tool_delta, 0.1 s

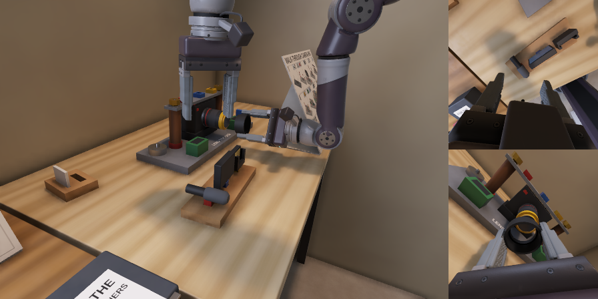R 69 248 746, -90 8 43, 16 -85 49, 57. L -22 139 488, -1 100 0, 94 1 35, 66. Base. Camera 331, 2 40 92, 100 -5 0

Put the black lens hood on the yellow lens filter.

R492502518491503499490 L500500500500500500500 B500500500
